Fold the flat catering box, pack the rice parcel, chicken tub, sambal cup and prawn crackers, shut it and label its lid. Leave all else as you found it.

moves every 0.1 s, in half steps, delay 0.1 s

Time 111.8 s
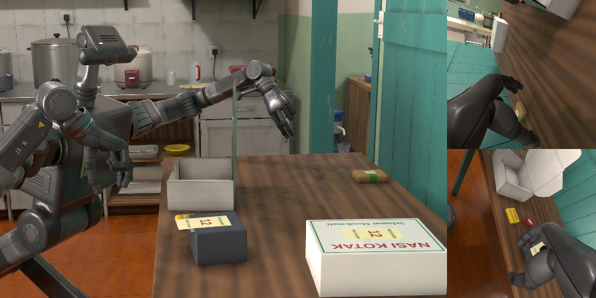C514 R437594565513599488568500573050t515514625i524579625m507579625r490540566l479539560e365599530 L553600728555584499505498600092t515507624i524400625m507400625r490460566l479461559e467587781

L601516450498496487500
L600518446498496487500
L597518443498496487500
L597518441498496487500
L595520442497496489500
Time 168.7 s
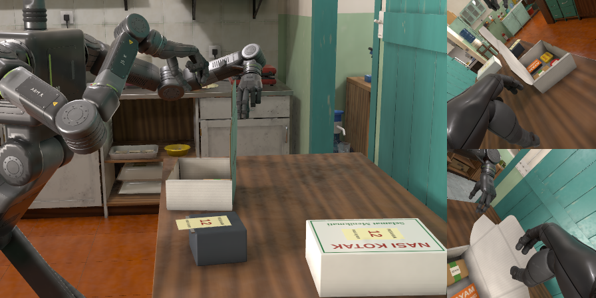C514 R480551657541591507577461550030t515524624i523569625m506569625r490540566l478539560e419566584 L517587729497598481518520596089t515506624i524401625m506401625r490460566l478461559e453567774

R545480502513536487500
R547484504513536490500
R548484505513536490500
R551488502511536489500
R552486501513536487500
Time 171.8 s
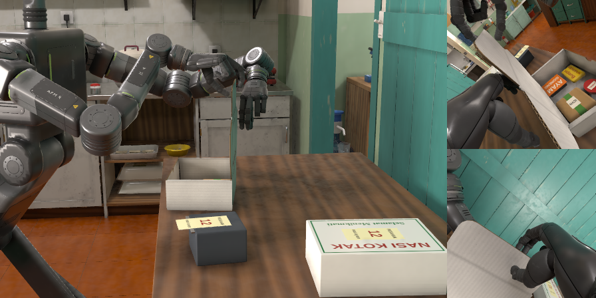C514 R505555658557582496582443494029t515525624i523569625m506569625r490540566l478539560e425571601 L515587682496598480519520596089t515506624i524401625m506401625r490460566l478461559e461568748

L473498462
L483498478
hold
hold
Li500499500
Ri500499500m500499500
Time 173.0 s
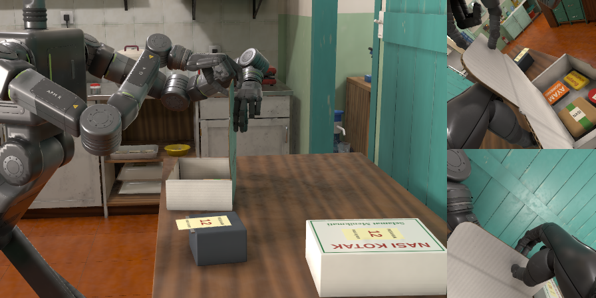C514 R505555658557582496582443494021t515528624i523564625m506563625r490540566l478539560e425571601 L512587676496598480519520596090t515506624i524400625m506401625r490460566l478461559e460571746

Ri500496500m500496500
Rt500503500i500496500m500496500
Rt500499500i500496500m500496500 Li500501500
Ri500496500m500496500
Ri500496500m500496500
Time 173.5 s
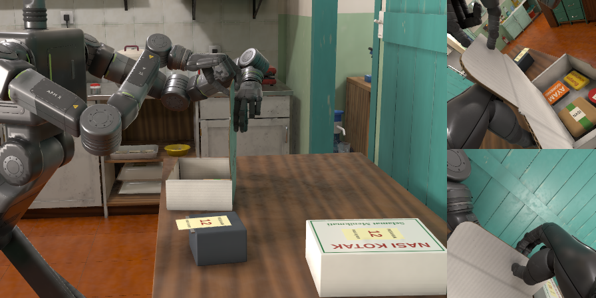C514 R505555658557582496582443494013t515529624i524558625m506557625r490540566l478539560e425571601 L512587676496598480519520596090t515506624i524401625m506401625r490460566l478461559e460571746

Ri500496500m500495500
Ri500495500m500495500
Rt500501500i500498500m501500500
Rt500509499i499497499m500498499r500500499l500500499
Rt500502500i500498500m500499500r500501500l501500500 Li500499500
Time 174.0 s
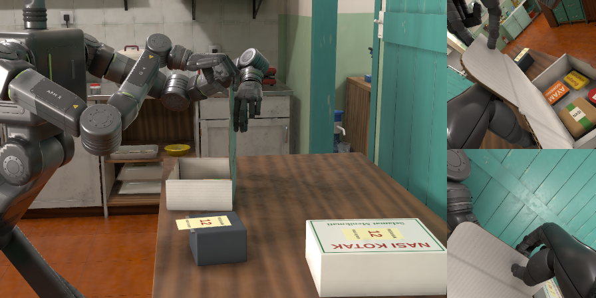C514 R505555658557582496582443494008t515529624i524552625m507552625r490540566l478539560e425571601 L512587676496598480519520596089t515506624i524401625m506401625r490460566l478461559e460571746

Rt500502500i500499500m500499500
Rt500506499i499497499m500498499r500500499l500500499
Rt501510498i499495498m499496498r500500497l500500498
Rt501511497i499494498m499495498l500500497
Rt501511497i499494498r500500497
Rt501512497i498493498m500495498r500501498l500501498
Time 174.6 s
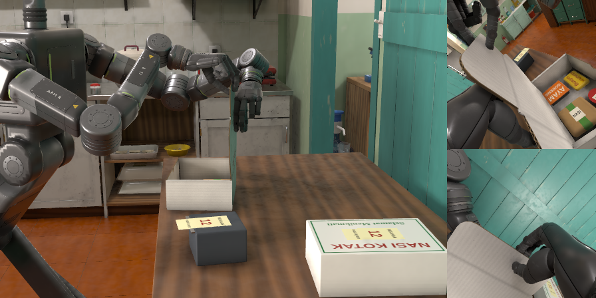C514 R505555658557582496582443494002t515532624i524550625m506549624r490540563l479539557e425571601 L512587676496598480519520596090t515506624i523400625m506401625r490460566l478461559e460571746

Rt501514496r500501498l500501498
Rt501515495i498493497m500495497r500501498
R496498499500500497500t502516494i498491496
R479502499500500489500t502517494m499495497l500500499 Li501500500
R456508502498500476500t502518494m499494497r500500499
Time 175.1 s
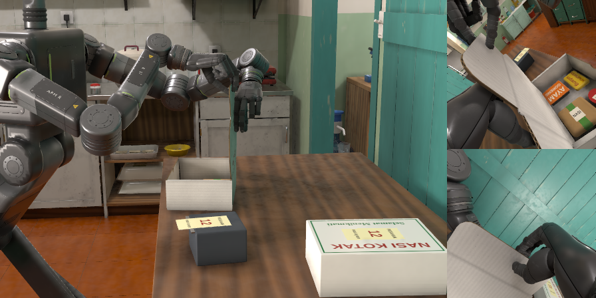C514 R504555658557582496582443494001t515533624i523549625m507548624r490541561l478540555e425571602 L512587676496598480519520596090t515506624i523400625m506401625r490460566l478461559e460571746

R439516502498500465500t502519494l500500499
R436522502497500460500t502520493i497492496m499493496r500501498
R439530502497500458500t502520493i497490496m499492496l500501499e444556471
R445536502495500459500i496489495m499491495e442554471
R462532502497500472500t502520493i496488495m499490494e456538479
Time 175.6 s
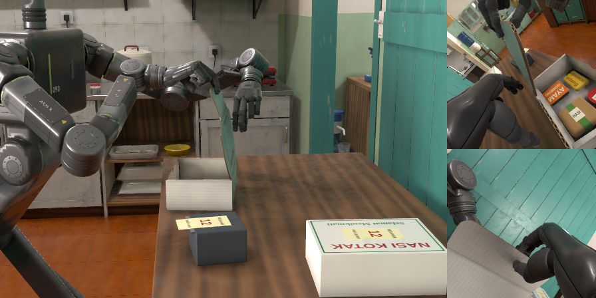C514 R491558659579561494560420495000t515536623i524550625m507549625r490542559l478541554e416582596 L511587676496598480519520596090t515506624i524400625m506401625r490460566l478461559e460571746

R483522500498500487500t502519493i496486494m498489494l501500499
Rt502519492i497485493m496487492r499500499
hold
R501508501t502521491m496486492l500500499
R499512501500500497500i493488494m497488493r500501499
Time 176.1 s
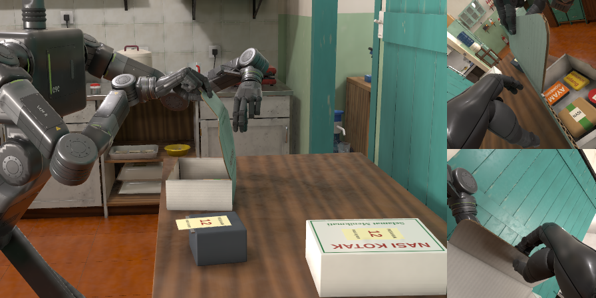C514 R488560659585553494553415496000t516537623i527549625m508549624r490542558l479541552e410587594 L511587676496598480519520596090t515506624i524400625m506401625r490460566l478461559e461571745

R482526502498500484500t501516494i493490495m497491495r500501498
R466544503497500472500t501512496i494491496m498492496l500501499
R463558503495500465500t501509497i494492496m499493496
R475566500495500462500t502506499i497492497e446536487
R494568500497500463500t501505499i497493497m500494497e462526494
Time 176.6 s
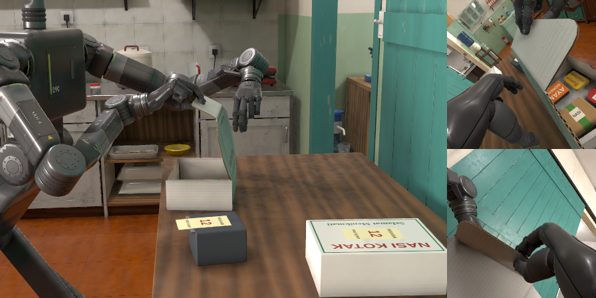C514 R482566660593535493535406497000t515537623i524550625m505550625r490543556l478542551e403593592 L511587676496598480519520596090t515506624i524400625m506401625r490460566l478461559e461571745

R507564498498500467500i498494498
R510544498497500480500t501506498
Ri499495498m500495498
hold
Rt500507498
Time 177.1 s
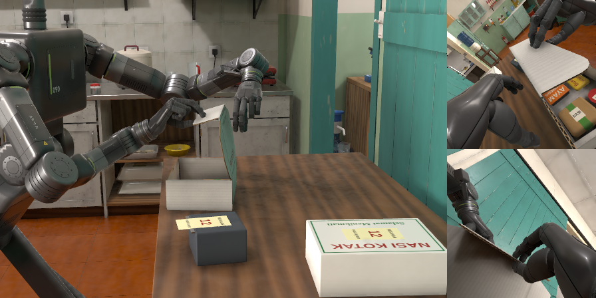C514 R483574660598516492516401499002t516534624i523550625m506551625r490543556l478542551e397597592 L511587676496598480519520596090t515506624i524400625m506401625r490460566l478461559e461571746

Rt500506498m500495498
R501510499t500503499i499497499m500498499
R500516500500498506500t500499500i499500500m499500500
R500518500i500501500m500501500
R500518500502500507500t500499500i500501499m500501499
R500518500t500498500i500500499m500500499
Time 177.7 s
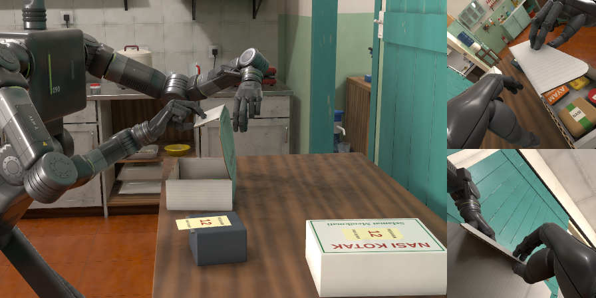C514 R483576660598518493517402499007t516532624i524554626m506555627r490543556l478542551e397597591 L512587676496598480519520596090t515506624i524400625m506401625r490460566l478461559e461571745

R500518500500500506500t500497500i499501499m500501499
R506520500500500511500t500491500i500513500m500511499r500500503l500500502
R516526498502500524500t500488500i500518499m500515498r500499504l501498505
R521528498502500533500t499492500i500516498m499514497r500498507l501497505
R525530497502500533500t499498500i499509497m499507497l501498505
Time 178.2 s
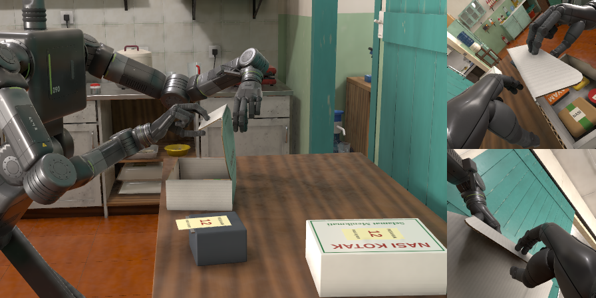C514 R485581660596528493528404498034t516522624i524570626m506572626r490542559l478541554e396598592 L512587676496598480519520596090t515506624i524400625m506401625r490460566l478461559e461571745

R528530497502500530500t500503500m499500498r500500503l500500503e514490503
R534532497502500524500t500504500i499500499m500495499r500500502l500500502e518490504
R525522497500500517500i500497501m500493500r500500502l500500502
R513514498i501494502m501491500
Ri501494502m501492500
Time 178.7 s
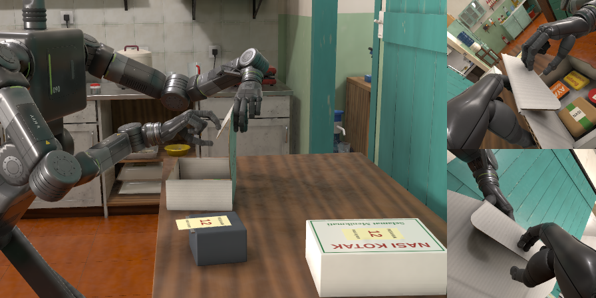C514 R491588659589546493546411497036t515524624i523575624m506574624r490541565l478539559e399597593 L512587676496598480519520596090t515506624i524400625m506401625r490460566l478461559e461571746

R499500499501500501500i501493501m500496501r500499501
R499500499i500495500m500499501
R491498497t500495500i500501500m500506501 L500498506t500502500i500498500m500497500
R462496496499496504500t500489500i500510500m500512501 L512498531t500507499i500493499m500492500
R435492493499492510500t500484500i500518500m500516500 L523498556t500506499i500493498m500493500
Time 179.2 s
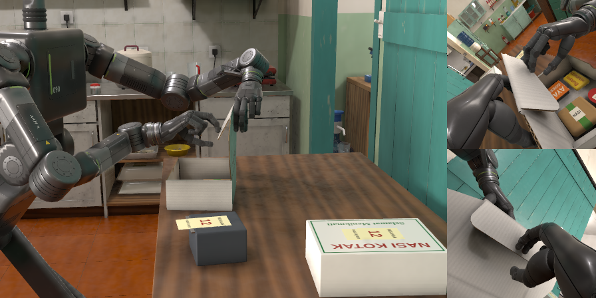C514 R490588659588547494547412496034t515522624i524571626m506572625r490540566l478539559e399597593 L512587677496598480519520596093t515507624i524399625m506400625r490460566l478461559e461571746

R438492484496484518500t500482500i499524499m500518500e472482445 L524496573
R459494474495478526500t500482500i499519499m500521499e483460431 L517496578i500499500
R477496466493474530500t500482499i500516499m500524498e490444424 L508498578
R484498465495474531500t500484498i500508500m499524497e492436425 L505500578
R485498466495474531500m499518497 L503498578
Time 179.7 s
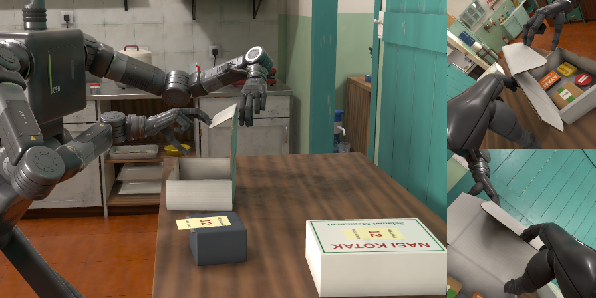C514 R478588654578563505562422509093t515495624i524601625m507605624r490540566l478539559e393591580 L517587695496598480519521596096t515512623i524393624m506394625r490460566l478461559e460568753

R487498468493474530500i500503499 L501498579500500500500
R487500465493472530500i500502499m500498501 L501496579
R487500462493472530500m500490503 L501498579
R489500456492472531500m500488503 L501498579
R491500452489472528500m500487503 L501498576
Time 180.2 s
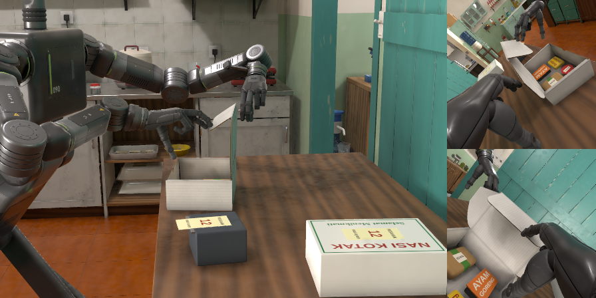C514 R475589646558580516575440529096t515488623i524606624m506614623r490540566l478539559e390573563 L518587714496598480519521596096t515512623i524394624m506394625r490460566l478461559e458567763

R492500442488470524500m500490502 L498498571500498494500e484490543
R493498435485468519500i500500501m500493502 L492500560498498487500
R495494428483466512500m500500501 L488502541498496479500
R496492427483466506500m500503500e477388475 L486502520497496477500
R499492435486472503500m500504499e486396486 L486500506498496479500
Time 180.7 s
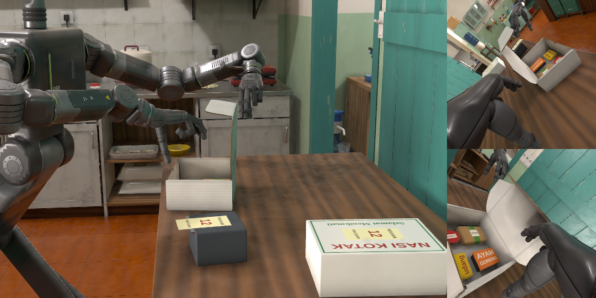C514 R473589631539590518572458556096t515488623i524606624m506603626r490540566l478539559e385548552 L517587729506597478519520596096t515512623i524394624m506394625r490460566l478461559e452567774

R501494445487478502500e497412497 L489500500497498483500
R501496453490482502500e497440500 L490500499497498486500
R502496452489482500500e489476497 L489502500497496486500
R502492446486478500500e477522492 L489500500498496482500
R498494436484472502500 L486502500498496479500
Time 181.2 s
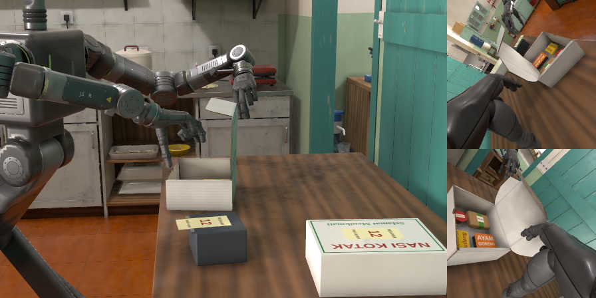C514 R474588618536592515561465571096t515488623i524606624m507606625r490540566l478539559e382531550 L516588729520595477519520596096t515512623i524394624m506394625r490460566l478461559e446572780

R497496428483468500500 L484504499497496477500
R503494425482466499500 L483502497495496476500
R516496432480464495500 L483504500495496473500
R529498444483464489500 L483504500497494472500
R545502465484466482500 L483504500495494473500
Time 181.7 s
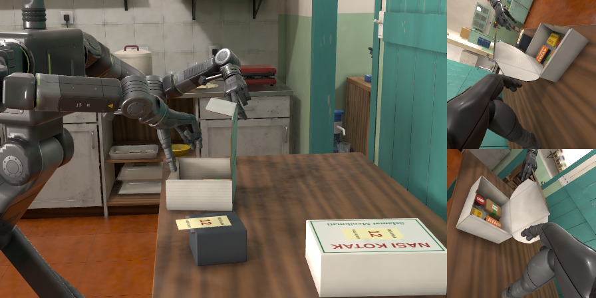C514 R477588599535593510535477591096t515488623i524606624m507606625r490540566l478539559e381539550 L513589729543587476519518597096t515512623i524394624m506394625r490460566l478461559e433578788

R558504481488470478500 L483504500497494475500
R565506493490470473500e560520525 L487504502498498482500
R571506499491472472500e561518529 L494500500498500490500
R575508500492472470500
R574508502494472472500
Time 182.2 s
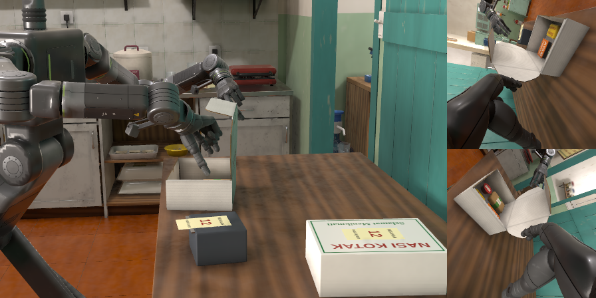C514 R492589597549586513509480598096t515488623i524606624m507606625r490540566l478539559e392543554 L511589729555580475519517597096t515512623i524394624m506394625r490460566l478461559e427581792

R552508501495480479500
hold
R501496499497498497500
R497496500499500499500
hold
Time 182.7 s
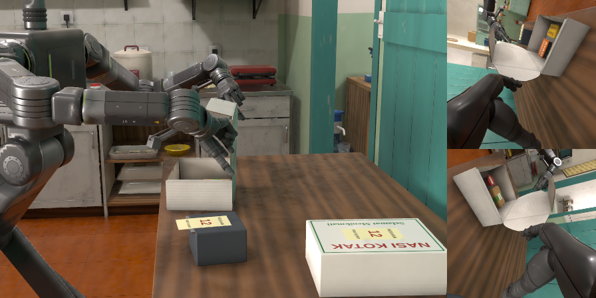C514 R501590597557580517495483598096t515488623i524606624m506606625r490540566l478539559e401548561 L511589729554580475519517597096t515512623i524394624m506394625r490460566l478461559e427581791

hold
hold
R500496500 L500500500
R500496500
hold
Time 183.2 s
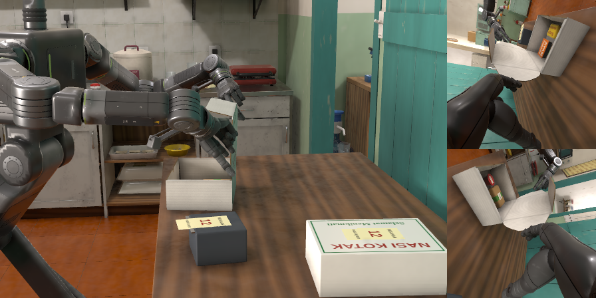C514 R501590597557580517495483598096t515488623i524606624m507606625r490540566l478539559e402548561 L511590729554580475519517597096t515512623i524394624m506394625r490460566l478461559e427581791

hold
hold
R507498510 L503498486
R513498521 L508498474
R507498524 L504498473500498500500
R493496518 L493498482
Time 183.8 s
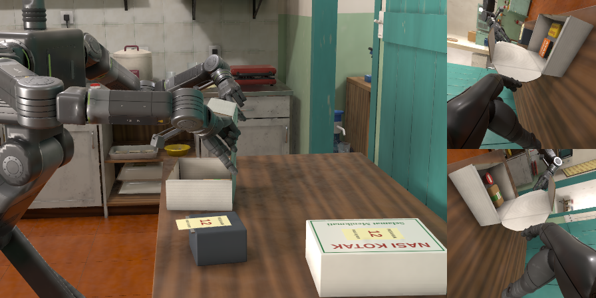C514 R503590600557580517495483598096t515488623i524606624m506606625r490540566l478539559e404548562 L512590726554580475519517597096t515512623i524394624m506394625r490460566l478461559e428581790

R480496512 L479496488
R473496510 L472496492
R465498516e473492482 L460498489
R455498523500498500500m500504499 L452500484m501495499
R451500533m500507498 L447500477m501492499
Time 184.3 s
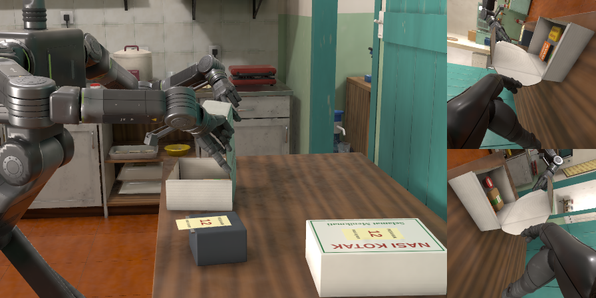C514 R497589603558580516496483598096t515488623i524604625m506599627r490540566l478539559e398547558 L506589724555580476518517597096t515512623i524396625m506401626r490460566l478461559e424582792

R453500540m500510498 L449500467m501489498
R460500547m501512498 L454500458m501488498
R467500549m501511498 L460500455m501491498
R475500551 L468500452
R481500554e503488500 L472500451m500495499
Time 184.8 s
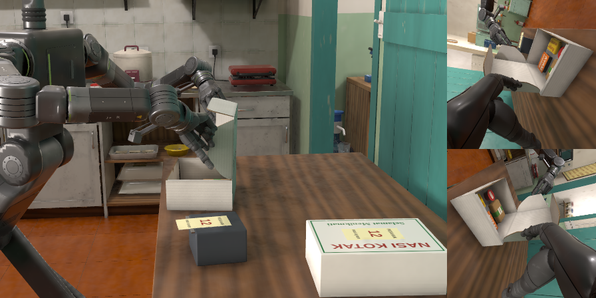C514 R489590612557580517495483598096t515487623i524606624m507608625r490540566l478539559e393546555 L496590715555580475518517597096t515512623i524394624m507392625r490460566l478461559e421583793

R490498557 L481498448m500497499
R497496552m499502499 L488496449m500498499
R498498534 L494496466m500499499
R497498514m499501500 L497498486m499499500
R497498503m499500500 Lm499499500
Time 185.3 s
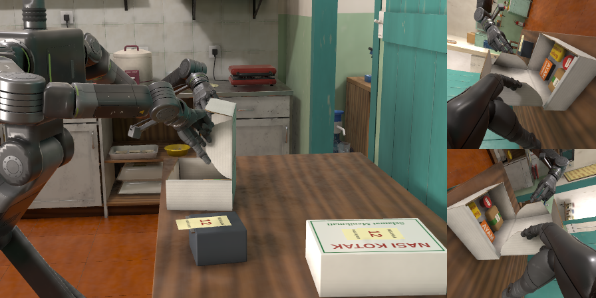C514 R487590623557580517495483598096t515488623i524606624m506609624r490540566l478539559e395545556 L493590705554580476518517597096t515512623i524394624m507391625r490460566l478461559e424586789

Lm499500500
hold
Rm501500500
Lm500501500
hold
Rm500500501
hold
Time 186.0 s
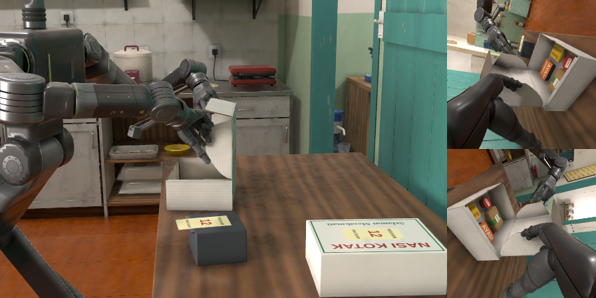C514 R487590623557580517495483598096t515488623i524606624m506607625r490540566l478539559e395545556 L493590705554580475519517597096t515512623i524394624m506393625r490460566l478461559e424586789

Rm500499500
hold
Lm500500501
hold
hold
hold
hold
Rm500501500 Lm501499499
hold
hold
Rm500501500
hold
hold
Rm500501500 Lm500498500
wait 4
Re499520501 Lm499498499
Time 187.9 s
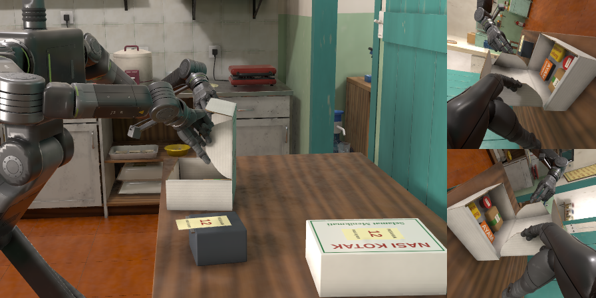C514 R487590623557580517495483598096t515488623i524606624m506606626r490540566l478539559e395545556 L493590705554580475519517597096t515512623i524394624m507394626r490460566l478461559e424586789

Re496540504
Re494552506
Re494552509
Rm500502499e496556513
Re496556516
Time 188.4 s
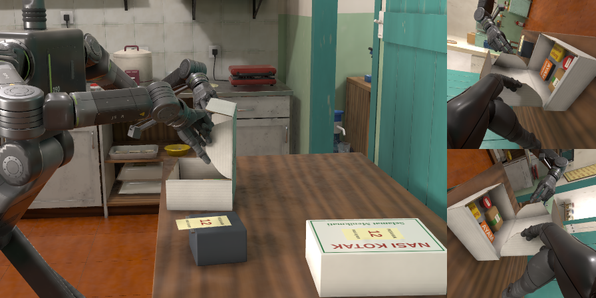C514 R487590623557580517495483598096t515488623i524606624m506606626r490540566l478539559e394553557 L493590705554580475519517597096t515512623i524394624m506393625r490460566l478461559e424586789

Re499556518 Lm501499500
Re499558521
Re500558525
Re503560531
Re505558535
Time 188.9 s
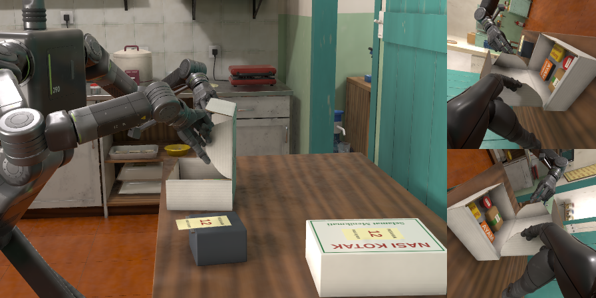C514 R487590623557580517495483598096t515488623i524606624m506606625r490540566l478539559e394568562 L493590705554580475519517597096t515512623i524394624m506393625r490460566l478461559e424586789

Re506558540
Re505548538
hold
hold
hold
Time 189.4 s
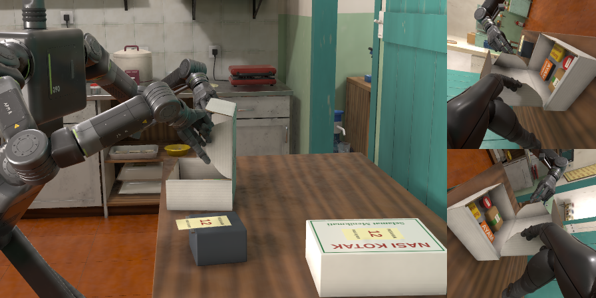C514 R487590623557580517495482598096t515488623i524606624m506607625r490540566l478539559e395580570 L493590705554580475519517597096t515512623i524394624m507394625r490460566l478461559e424586789

R504498453t500505501i500497501m500499500 L511498544t500495502i500501501m499500500
R510498412500504503500t500513501i500489501m500493500 L522496583500498503500t500489501i500507501m500507500
R514492411500514511500t500517501i500485501m500487500 L525492586503488511500t500485501i500512501m500512500
R510486446500524523500t500515501i500487500m500487500 L519486552503478523500i500511500m500512500
R510482476500528528500t500507500i500489500m500487500 L514482522503470528500m500512500
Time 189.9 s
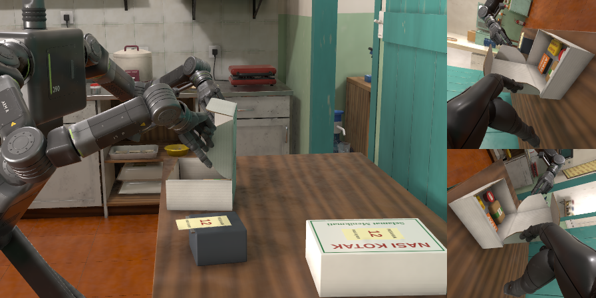C514 R489589610554583514501482598078t515502624i524593625m506597625r490540566l478539559e395576568 L496589718551583478513517598083t515501624i524405627m506402625r490460566l478461559e422580795

R508484489499530530500t500506500i500495500m500489500 L510482507503468528500i500507499m500512500
R508484497500532528500i500496500m500495500 L507484501505468530500t500499498i500504500m500505500
R508482500500532528500t500501500i500499500m500499500 L507482498503468528500i500505500m500504500
R510482504502530530500t500507500i499495500m500497500r500500499l501500499 L510482496503470528500t500496500i500504500m500502500
R513484507502530530500t500501500i500499500m500498500r500500501l501500500 L513484490500470528500t500499500i500501500m500501500
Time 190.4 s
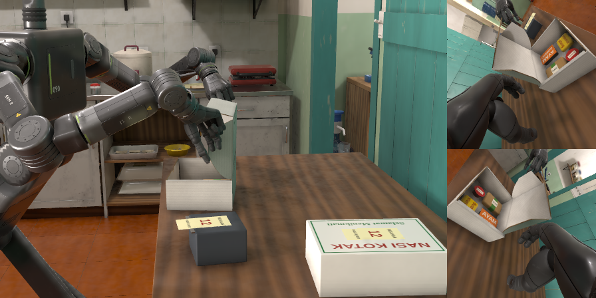C514 R491586607534594503531486594062t515509624i524585625m506586625r490540566l478539559e400570568 L499586720533594492483514597066t515495624i524413625m506414625r490460566l478461559e430576793

R519486512503532528500r500500501 L518486484500470528500t500494500i500502500m500503500r500499499l501500499
R524488518505532527500t500497500r500500501 L522488477500468528500t499500500i500501500m500501500r499500500l501500501
R534490531507530527500 L528490463498468528500t500496500i500503500m500502500l501500500
R542492540510530527500 L535492453493468527500t499500500i500501500m500499500r500500501l500500501
R545494549512532525500 L536492446492468526500
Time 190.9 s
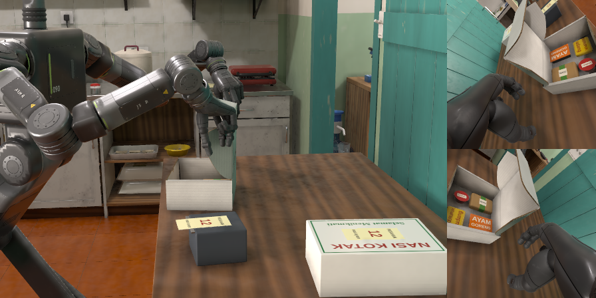C514 R495584611513599501554492584059t515510624i524584625m506584625r490540566l479539559e409565572 L503584716512599498458507590060t515491625i524416625m506416625r490460566l479461559e439575785

R539494549512532525500 L533492446492470526500i500499500m500499500
R528494549513530524500 L520494447489470526500
R513494544516530524500 L508496452488470527500
R503496542519530524500 L496496455486470526500
R499494544519528524500 L492494453485472527500
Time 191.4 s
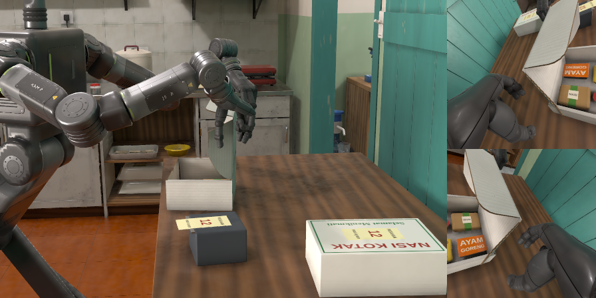C514 R503583623492599512575498566060t515509624i524584625m506584625r490540566l479539559e420561583 L509583703490599490435502576060t515491625i524416625m506416625r490460566l479461560e449575771

R496496547517526522500 L489496451485474524500
R492496551517526522500 L485496449485474524500
R488498553517524520500 L481498448486476523500
R482498553516522515500 L475498451488480519500t501500500
R465504536513516504500 L460502467489484506500
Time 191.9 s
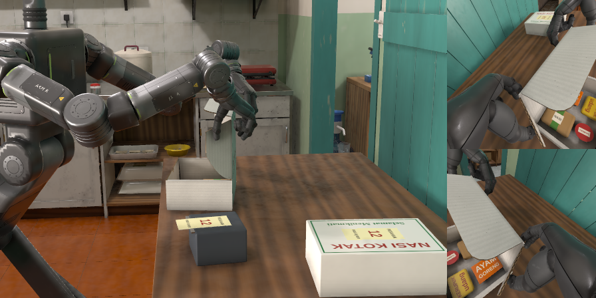C514 R502582636478593530588506547060t514509624i524584625m506584625r490540566l479539559e422563588 L506582690473593473420494559061t513491624i524416625m506416625r490460566l479461560e451578763

R445510516508510494500 L443508490490488493500
R434516502507508487500 L434516505491492486500t503499500
R435520501507508484500t503502500 L435520507491494486500t504499500
R442530499507508484500t503502501e433548460 L441530507493494487500
R448538499508506486500t504502501 L448538505493494487500
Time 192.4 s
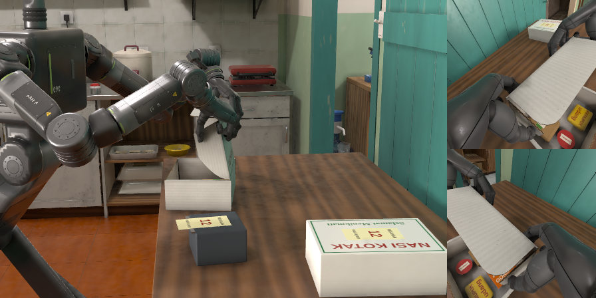C514 R489586641487591540593497538060t514509624i524585625m506584625r490540566l479539559e408576579 L493586687481591462414503551060t514491624i524415625m506416625r490460566l479461560e440588770

R453546499508502486500 L455546506490498485500t503499500
R459548499507498484500 L460548503490500485500i500501500
R475532500505498489500 L475532503493502490500
R489516500t500503500i499497500m500498500r500500499 Li500502500
Rt500507499i499495500m500496500r500500498l500500498 Lt501498500
